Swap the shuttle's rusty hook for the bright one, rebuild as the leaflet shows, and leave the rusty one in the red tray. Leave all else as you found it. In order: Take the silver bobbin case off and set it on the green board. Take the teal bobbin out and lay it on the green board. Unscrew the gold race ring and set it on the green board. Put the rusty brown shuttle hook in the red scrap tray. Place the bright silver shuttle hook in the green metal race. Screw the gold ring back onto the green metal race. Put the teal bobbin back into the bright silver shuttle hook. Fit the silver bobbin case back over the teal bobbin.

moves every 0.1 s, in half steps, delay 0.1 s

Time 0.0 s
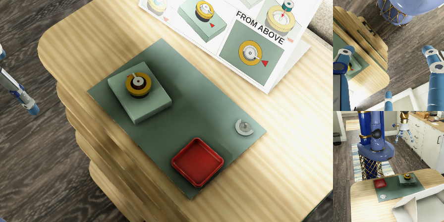C561 R421670357500600500411500545142t500418647i571541647m429541647e400591280

hold
B504497500
B513489500
B523481500
B530475500
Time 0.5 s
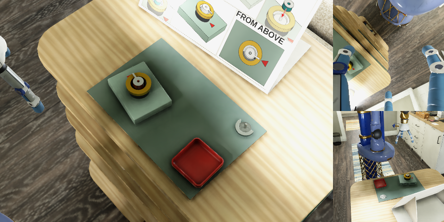C561 R425670359500600500411500545142t500418647i571541647m429541647e403591281

B530475500
B525480500
B514489500
hold
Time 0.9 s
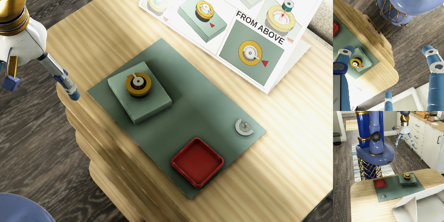C561 R439670365500600500411500545142t500418647i571541647m429541647e418591288

hold
hold
hold
hold
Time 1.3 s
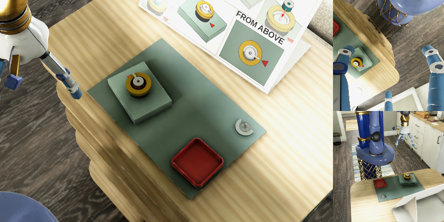C561 R439670365500600500411500545142t500418647i571541647m429541647e418591288

hold
hold
hold
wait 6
R512510508500530500500t500501500i499500500m501500500
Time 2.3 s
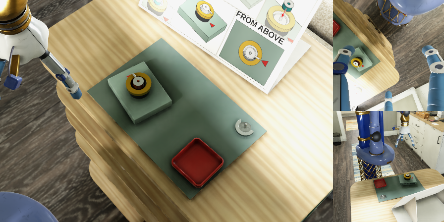C561 R439670365500600500411500545142t500418647i571541647m429541647e418591288

R526522517500564500500t500507500i494497500m506497500
R545536530500590500500t500512500i490494500m510494500
R559546536500606500500t500511500i490494500m510494500
R567554543500614500500t500509499i491495499m509494499
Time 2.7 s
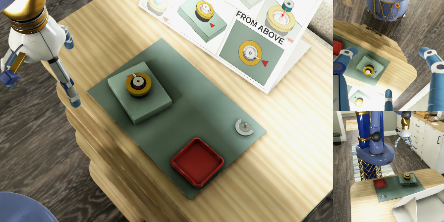C561 R445675370500600500443500582130t500427647i563537647m437537647e421591293

R569558546500614500500t500506500i491495500m509495500
R572558546502614499500t500505500i491494500m509495500
R572558546502614499500t500505500i490494500m510494500
R572558546502616499500t500507500i490494500m510494500
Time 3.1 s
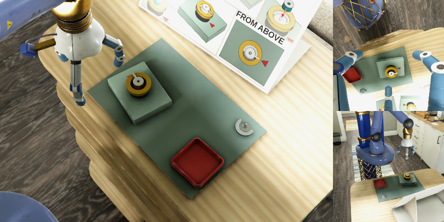C561 R462689380499600499533501594105t500436647i551529647m449530647e431597312

R569558546500616497500t500508500i490495500m510494500
R563552541500614497500t500508500i490494499m510494499
R554544535503610497500t500508500i490494496m510494496
R542534527503598497500t500508500i490494492m510494492
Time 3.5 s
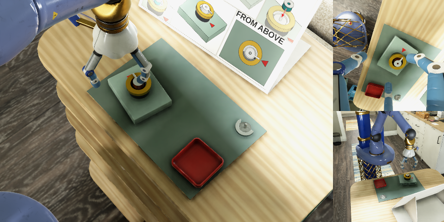C561 R475700389499600499592501539081t500446647i539523646m461522646e437605326

R527522519502580499500t500509500i489494488m511494488
R514510509502546499500t500510498i490494490m510494490
Rt500512492i490494493m510495493
Rt500512489i492495497m508496497
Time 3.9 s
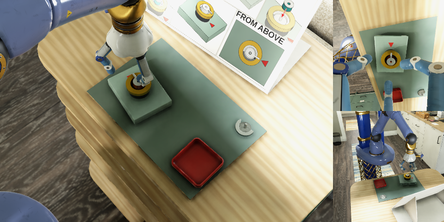C561 R479703392500600500600500502056t500456646i528516634m472516634e437607330

Rt500512488i498499499m502499499
Rt500511493i497498500m503498500
Rt500508496i498499500
Rt500506499
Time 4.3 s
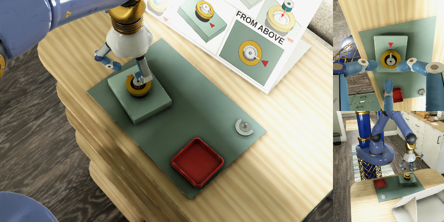C561 R479703392500600500600500502037t500472633i522512633m478513633e437607330

Rt500495503i497499499m503498499
Rt500499500i491495495m509495495
Rt500503499i500500499m500500499
R504500505i502501501m498501501
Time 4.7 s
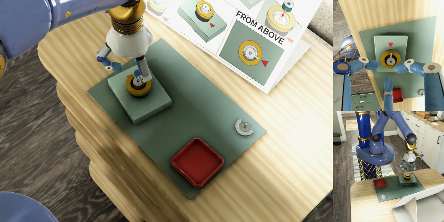C561 R479703392500600500600500502030t500471634i517510631m483510631e437607330

R508500509500502500500
R507516508
R503536503
R500550500
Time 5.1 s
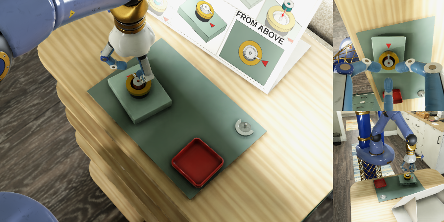C561 R480707393500600500600500501032t500476632i521512633m479512633e438609332

R500554500
R500558500
R500558500
R500546500
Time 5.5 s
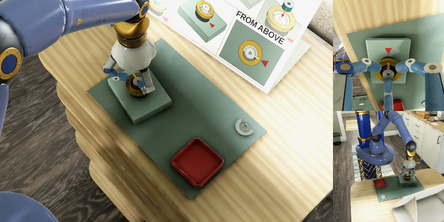C561 R480716393500600500600500501031t500476632i521512633m481511629e440612335

R497544503
R495542504i499499500m495503507
R495542504t500503500i495497499m499501507
Rt500506499i491495497m503499505
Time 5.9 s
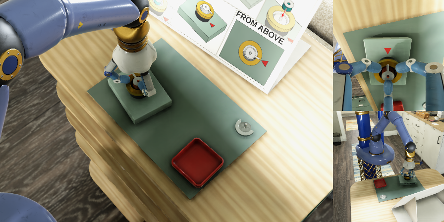C561 R481718393501600501600499501030t500476630i521512630m481510623e440613336

Rt500509497i487492494m507496503
Rt500510497i488493494m508495503
Rt500509497i488493493m511493502
Rt500504501i492497497m508496506
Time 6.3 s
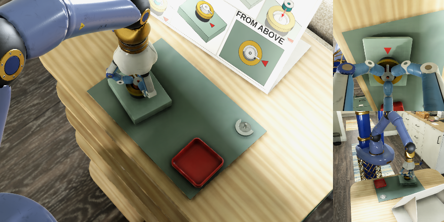C561 R481719392501600501600499501019t500483627i513507627m482510620e441613336

R495528507t500502502i495498499m505498507
R495520507t500499503i499500501m502500509
R495514507t500496504i502502503m499501510
R494508505
R494496505t500499502i500501501m501500508
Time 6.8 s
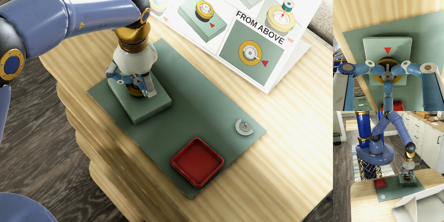C561 R481718392500600500600500501019t500483629i514507628m482509622e440613336

R497484505t500502501i498499500m502500507
R518482514500512500500t500504499i497498499m503498504
R536486519500522500500t500504499i496497499m506497500
R529494515t500505499i495497498m506496498
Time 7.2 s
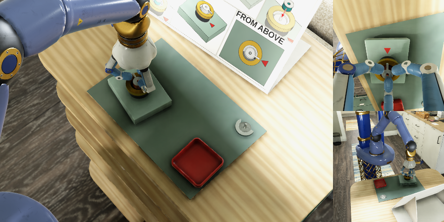C561 R483715394500600500600500496018t500483630i513507629m484509630e441614337

Rt500499503i502501504m499501503
Rt500502503i500500504m501500503
Rt500502502i499500503m501500503
Rt500504500i497499501m503498501
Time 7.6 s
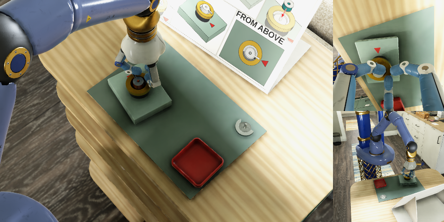C561 R485715396500600500600500492014t500485633i512506632m486508632e442615337

Rt500505500i496498500m504497500
Rt500505500i496498500m504497500
Ri496498500m504498500
Ri498499500m502499500
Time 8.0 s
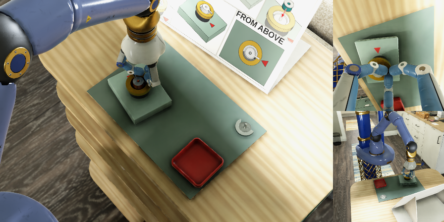C561 R485715395500600500600500492003t500491632i508505632m490506632e442615337

R500496500t500492500i507504500m495503500
R500488500t500486501i513507500m489506500
R495484494500496500500t500485500i513507500m488507500
R485484483500492500500
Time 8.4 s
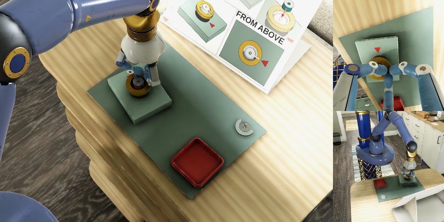C561 R485714396500600500600500492012t500485633i511507632m488507632e441614337

R480488477500488500500
R482494479500486500500t500499500i502501500
R488498486500488500500
hold
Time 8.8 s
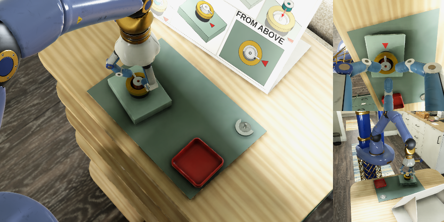C561 R482711392500600500600500500032t500476633i520512633m479512632e439610333

hold
hold
R500518500
R500534500
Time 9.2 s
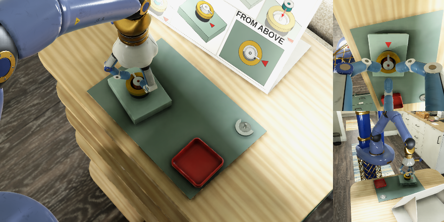C561 R481711391500600500600500502032t500476633i521512633m479512633e439610332

R500536500
R500522500
R500510500
hold
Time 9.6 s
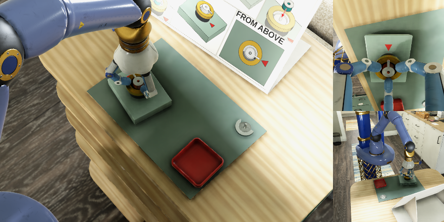C561 R481717391500600500600500502032t500476633i521512632m479512632e440612335

hold
Rt500506500i496498500m504498500
hold
hold
Rt500503500i496498500m504498500
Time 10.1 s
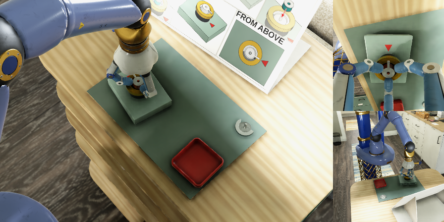C561 R481717391500600500600500502024t500481632i517510632m482511632e440612335

Rt500498500i496497500m504498500
R502502499m504498500
Rt500501499i497498498m502498498
Rt500508496i490495493m510494493
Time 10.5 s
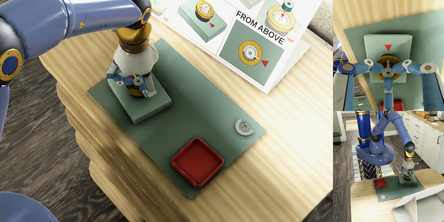C561 R481717391500600500600500502022t500480632i516508633m484509632e440612335

Rt500514492i483491487m516491487
Rt500514491i482490485m518490486
R500498500
R500494500
R500488500
R500482500
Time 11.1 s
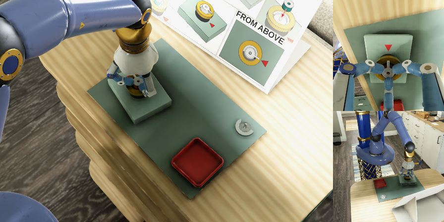C561 R481717391500600500600500502019t500482632i515508631m485509631e440612334

R500478500
R500470500
R512470505501508502500
R539480517501520502500
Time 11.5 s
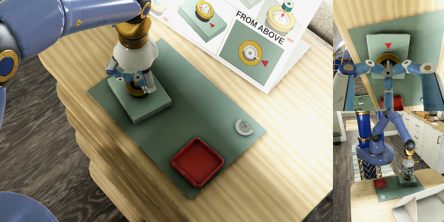C561 R481712391500600501600500502019t500482632i515508631m485509631e440610333

R563502530500534500500
R580524536500544500500
R581544538500550500500
R574556533500552500500
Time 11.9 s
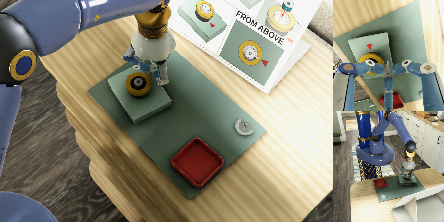C561 R493712396500600500598500480019t500482632i515508631m485509631e445617339

R558558526502548499500
R539556517502542499500
R521544508502528499500
R507534505
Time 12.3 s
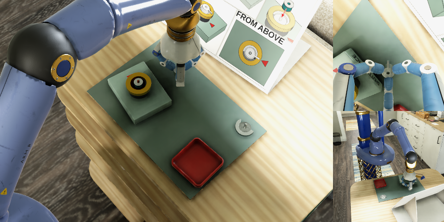C561 R505725402499600500584501446019t500482632i515508631m485509631e453634348

R501520502
R499508498502500499500
hold
hold
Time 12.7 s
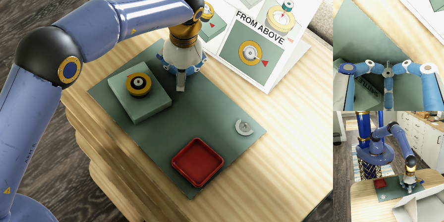C561 R506729403500600501582501443019t500482632i515508631m485509631e454634348

hold
R500500500500506500500t500507496i490494494m509495494
R500500500500510500500t500499500i499500500m501500500
Ri501500500m499500500
